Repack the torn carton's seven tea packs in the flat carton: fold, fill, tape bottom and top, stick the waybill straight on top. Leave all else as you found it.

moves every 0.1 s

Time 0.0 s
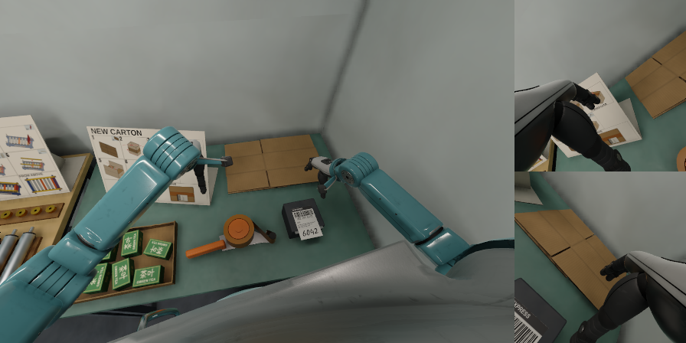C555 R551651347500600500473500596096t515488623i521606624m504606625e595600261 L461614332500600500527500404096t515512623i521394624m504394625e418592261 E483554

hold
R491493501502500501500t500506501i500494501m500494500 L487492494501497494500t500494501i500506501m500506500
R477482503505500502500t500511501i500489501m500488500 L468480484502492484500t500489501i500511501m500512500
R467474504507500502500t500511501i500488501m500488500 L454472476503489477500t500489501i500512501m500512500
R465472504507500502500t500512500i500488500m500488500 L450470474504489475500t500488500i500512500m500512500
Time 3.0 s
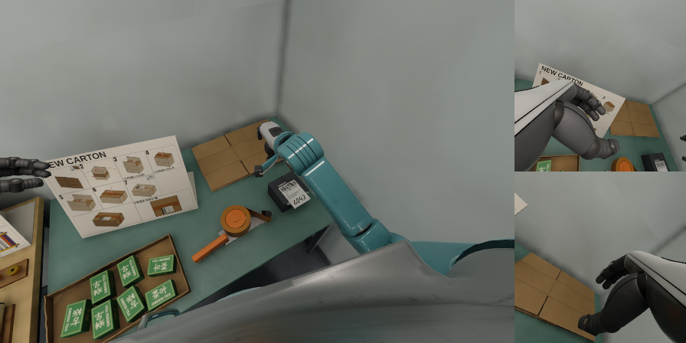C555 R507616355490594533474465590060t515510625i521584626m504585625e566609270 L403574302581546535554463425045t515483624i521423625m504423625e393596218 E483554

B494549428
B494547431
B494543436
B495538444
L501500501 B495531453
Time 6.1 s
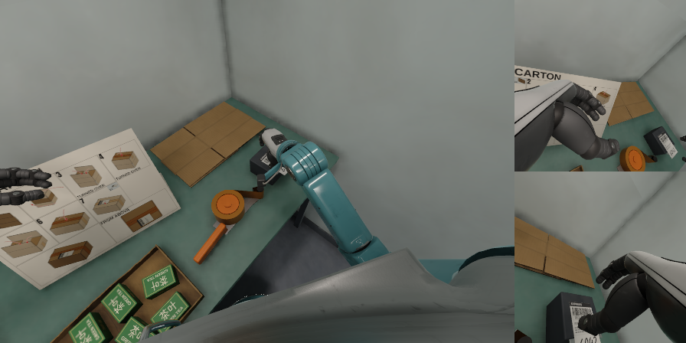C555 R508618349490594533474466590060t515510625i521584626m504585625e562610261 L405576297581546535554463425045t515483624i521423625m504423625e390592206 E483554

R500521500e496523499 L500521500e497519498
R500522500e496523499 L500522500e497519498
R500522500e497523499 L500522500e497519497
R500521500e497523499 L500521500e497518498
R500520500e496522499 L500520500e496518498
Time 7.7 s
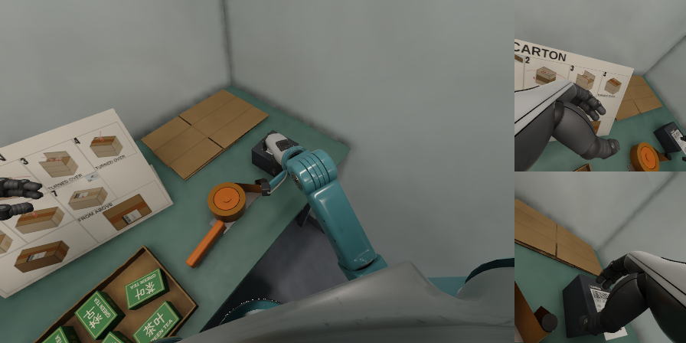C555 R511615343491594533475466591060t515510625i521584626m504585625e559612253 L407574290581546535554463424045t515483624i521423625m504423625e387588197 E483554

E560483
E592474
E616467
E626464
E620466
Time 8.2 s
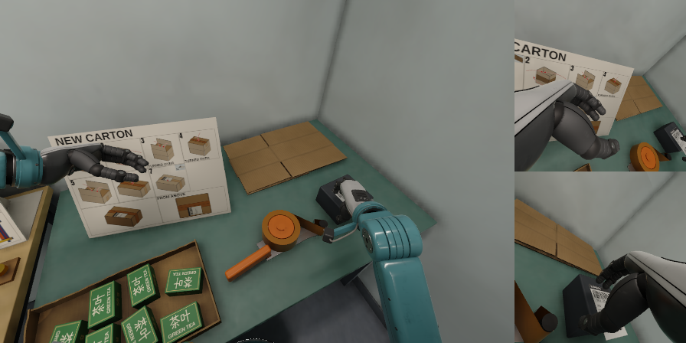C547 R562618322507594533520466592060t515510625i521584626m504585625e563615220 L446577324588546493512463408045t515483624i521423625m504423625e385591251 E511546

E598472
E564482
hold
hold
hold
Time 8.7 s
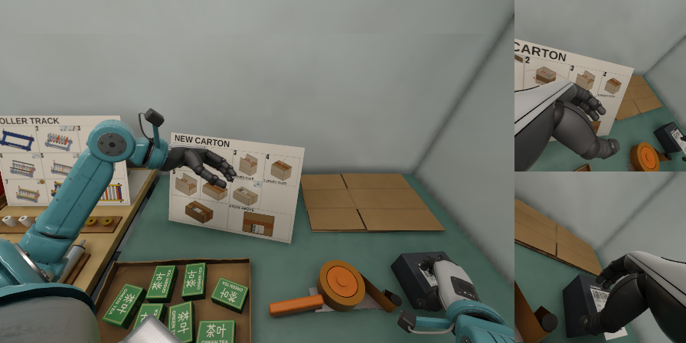C541 R591621293518594529551466579060t515510625i521584626m504585625e556618197 L482579336580546463479463410045t515483624i521423625m504423625e400593288 E532540

hold
hold
hold
L501496526
L501492553
L500491566
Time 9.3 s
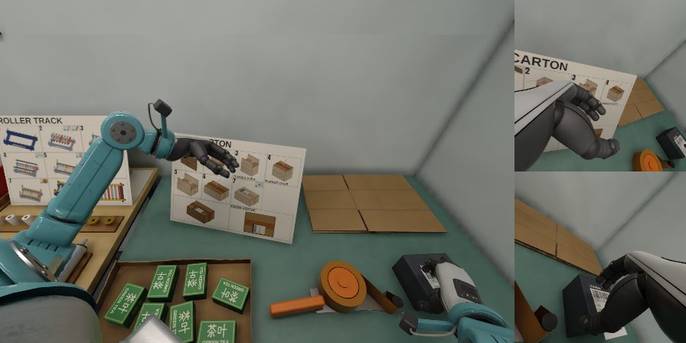C541 R591621292519594529551466579060t515510625i521584626m504585625e556618197 L484578343580546462479463410045t515483624i521423625m504423625e401589297 E532540

L500491565500500500500
L500491564e523478541
L501491565501500500500
L501491565
L501491561
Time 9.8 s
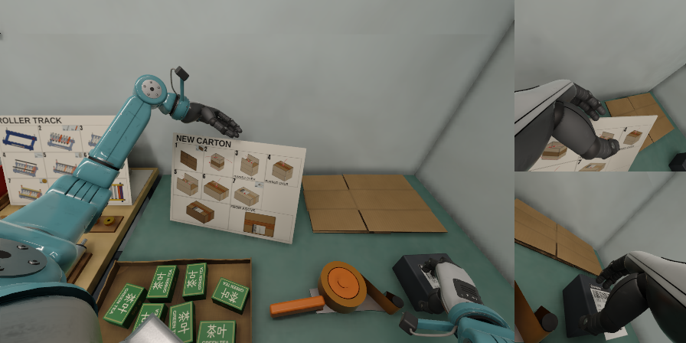C541 R591621292519594529551466579060t515510625i521584626m504585625e556618196 L484573381579546460477462410045t515483624i521423625m504423625e415576318 E532540

L501495538
L501498513
L500500502
hold
hold
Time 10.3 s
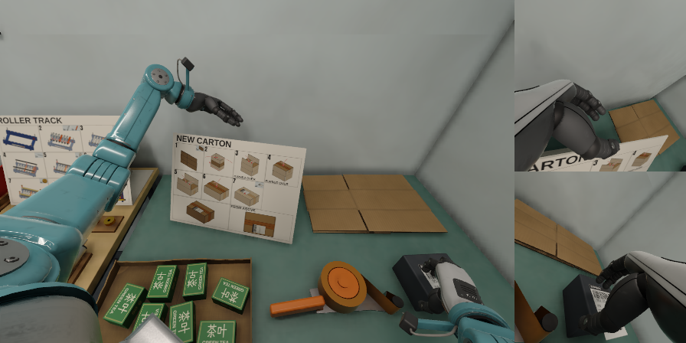C541 R591620292519594529551466579060t515510625i521584626m504585625e556618197 L485571391580546461478463410045t515483624i521423625m504423625e422571324 E532540

hold
hold
L499506496
L498513492
L498516491
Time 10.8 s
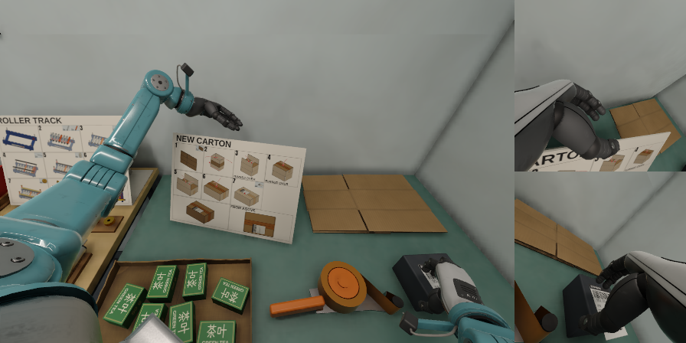C541 R591621292518594529551466579060t515510625i521584626m504585625e556618196 L484575388580546461478463410045t515483624i521423625m504423625e420573322 E532540

L498517491
L498517490
L498518490
L497519489
L498519489
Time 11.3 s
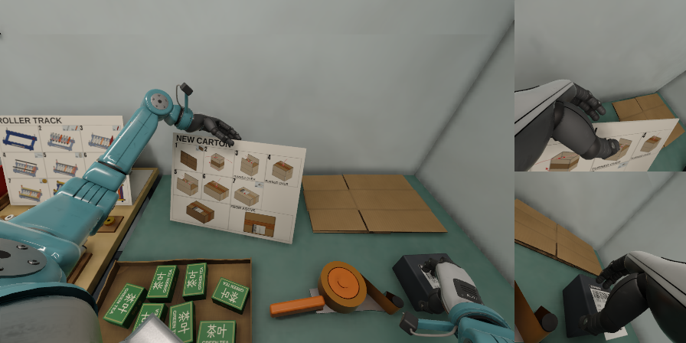C541 R591621292518594529551466579060t515510625i521584626m504585625e556618196 L483585383580546461478463410045t515483624i521423625m504423625e415579316 E532540

L498511493
L500504498
hold
Lt500497500i500503500m500502500
Lt500495500i500505500m500504500
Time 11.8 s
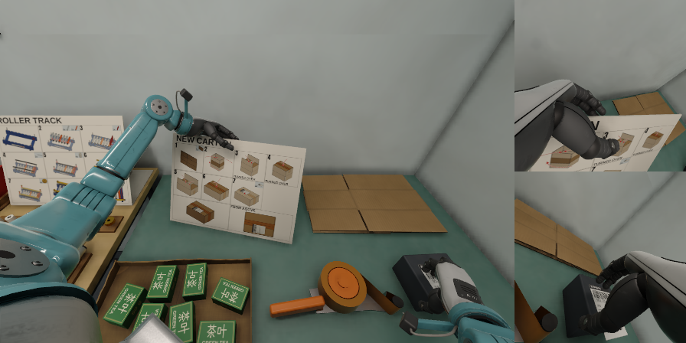C541 R591621292518594529551466579060t515510625i521584626m504585625e556618196 L483587382580546461478463410045t515483624i521423625m504423625e414581315 E532540

Lm500504500
Lt500496500i500505500m500504500
Lt500496500i500505500m500504500
Li500505500m500504500
Lt500496500i500505500m500504500
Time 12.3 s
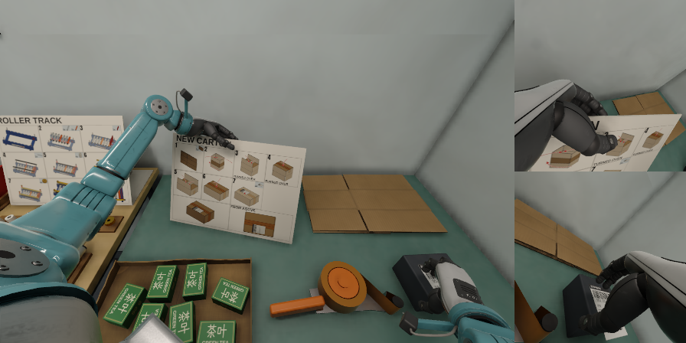C541 R591621292518594529551466579060t515510625i521584626m504585625e556618196 L483587382580546461478463410030t515476624i521432625m504431625e414581315 E532540

Lt500496500i500505500m500504500
Lt500496500i500505500m500504500
Lt500496500i500505500m500504500
Lt500496500i500505500m500504500
Lt500496500i500505500m500504500
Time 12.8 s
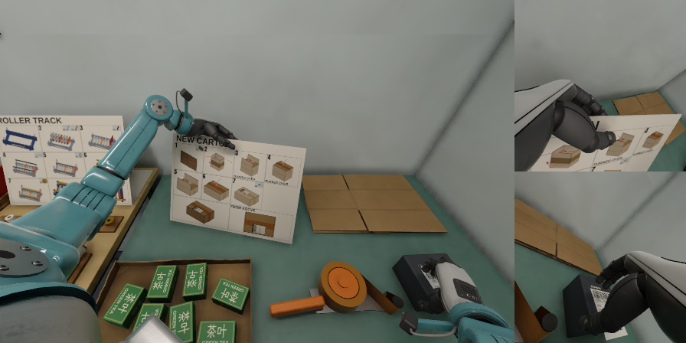C541 R591621292518594529551466579060t515510625i521584626m504585625e556618196 L483587382580546461478463410017t516470624i521440625m504437625e414581315 E532540

Lt500496500i500505500m500504500
Lt500496500i500505500m500504500
Lt499495500i500500499m500504500
Lt499495500i500499499m500504500
Lt500495500m500504500
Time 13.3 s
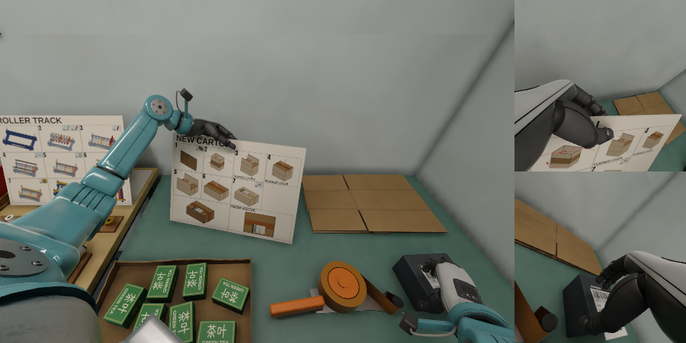C541 R591621292518594529551466579060t515510625i521584626m504585625e556618196 L483587382580546461478463410007t515464624i521441625m504443625e414581315 E532540

Lt500495500m500504500
Lt500495500i500499500m500502500
Lt500495500m500499500
Lt500495498i500503499m500502499
Lt502486494i499509497m500506497
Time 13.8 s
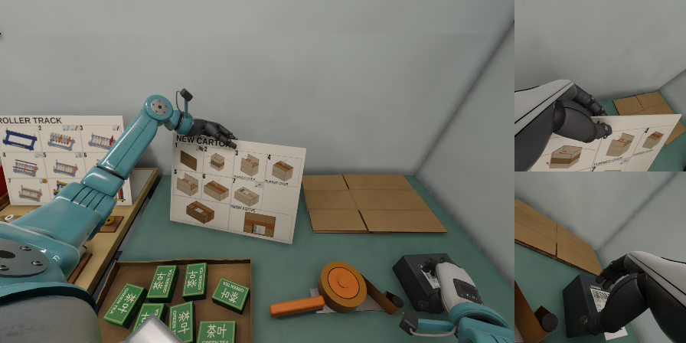C541 R591621292518594529551466579060t515510625i521584626m504585625e556618196 L483587382580546461478463410001t515458625i521441625m504443625e414581315 E532540

Lt503478489i499515494m500509496
Lt503478489i499515494m500509496
Lt503478489i499515494m501510495
L499499499
L498495491
L496490483
L495486480
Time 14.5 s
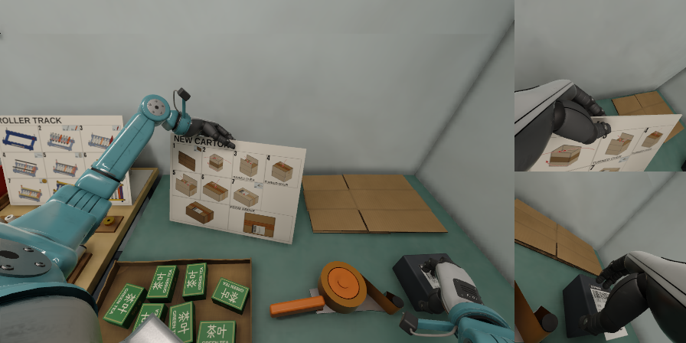C541 R591621292518594529551466579060t515510625i521584626m504585625e556618196 L482585378580546461478463410000t515456623i520444624m505445625e411581312 E532540

L495483483
L495479491
L491477500499499500500
L482483509500496500500i500512495
L472492516500494500500
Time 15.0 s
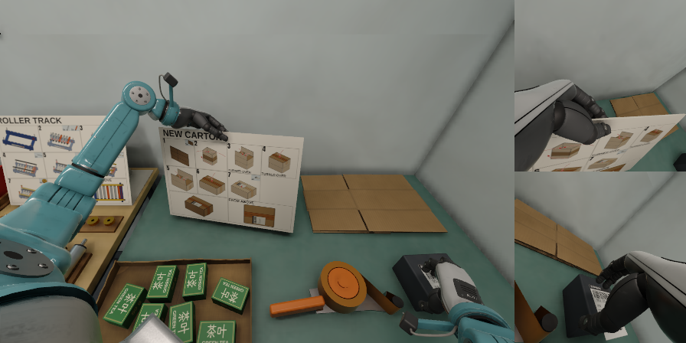C541 R591621292518594529551466579060t515510625i521584626m504585625e556618196 L477575376581547464481463409000t515457623i520445624m505444625e406578311 E532540

L466498520499493500500
L465499522499492500500
L465500522500492500500
L465500521500492500500
L465499521500491500500
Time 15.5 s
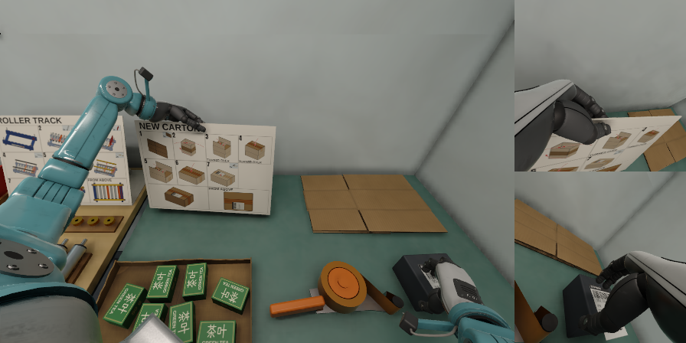C541 R591621292518594529551466579060t515510625i521584626m504585625e556618196 L459575388585546475493462408000t515457623i520445624m505444625e403574311 E532540

L468499520500492500500
L480499512500495501500
L493500504
hold
hold
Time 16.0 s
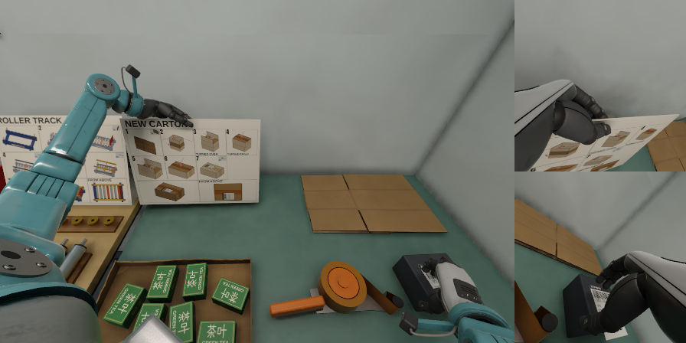C541 R591621292518594529551466579060t515510625i521584626m504585625e556618196 L450575394587547482501462407000t515457623i520445624m505444625e402571312 E532540

hold
hold
L500509500
L500517500
L500518501
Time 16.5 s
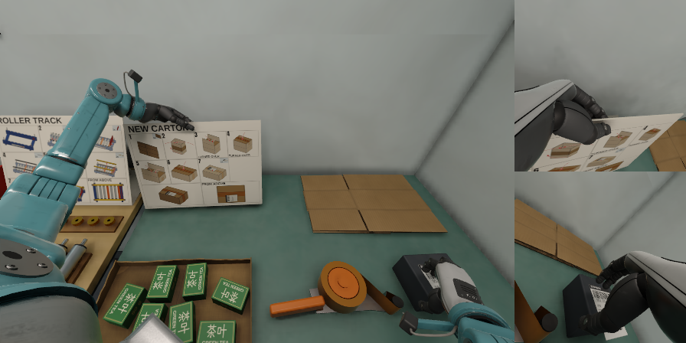C541 R591621292518594529551466579060t515510625i521584626m504585625e556618196 L450579394587547481500462407000t515457623i520445624m505444625e403573312 E532540

L500513503
L500510507
L500509510
L500508512
L500507512
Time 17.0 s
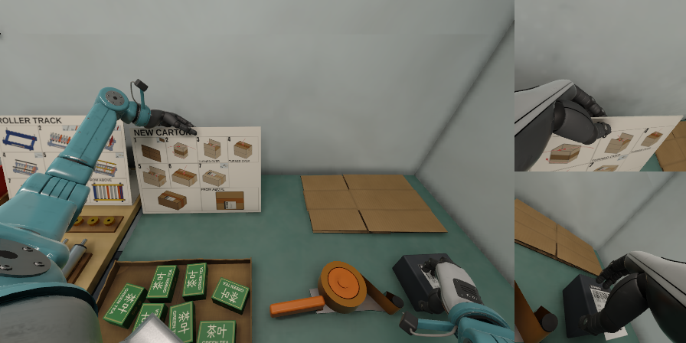C541 R591621292519594529551466579060t515510625i521584626m504585625e556618196 L450584398587546481500462407000t515457623i520444624m505445625e406573314 E532540

R500500500 L500506512
L500507512t502483493i500510496m500508496
L500505508t501494498i500503499m500503499
Lt500501500i500499500m500499500
Lt500501500m500498500
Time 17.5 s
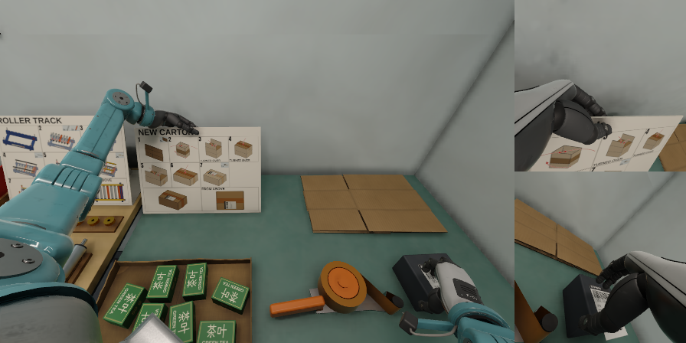C541 R591621292519594529551466579060t515510625i521584626m504585625e556618197 L450587403587546481500462407000t516458624i520443624m505445625e410572318 E532540

Lt500501500i500498500m500497500
Lt500502500i500498500m500497500
Lt499507500i500494500m500494500
Lt499516500i500488501m500489500
hold
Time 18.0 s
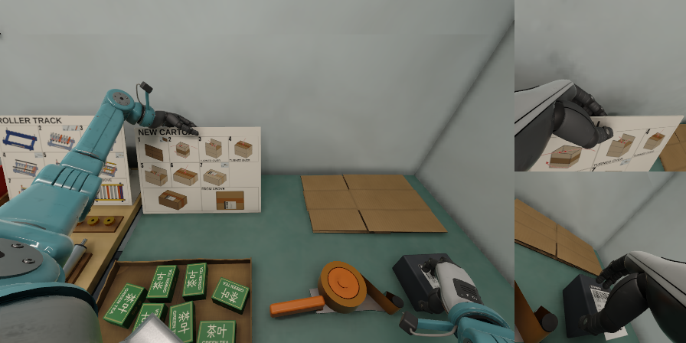C541 R591621292518594529551466579060t515510625i521584626m504585625e556618196 L450587403587547482501462407009t515463624i520439624m505439625e410572318 E532540

Li501494500m499493500
Li501499500
hold
hold
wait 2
L503487505501497491500
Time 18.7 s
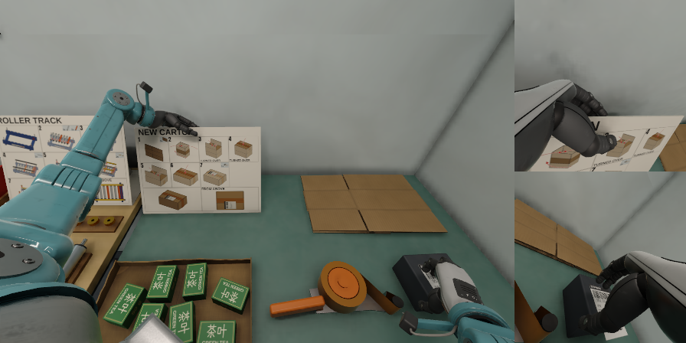C541 R591621292518594529551466579060t515510625i521584626m504585625e556618196 L450587403587547482501462407030t515476624i521431625m504431625e410572318 E532540

L506474511501493483500
L508469512500492480500
L508471509500492481500
L506475496500494486500
L505481480500497492500
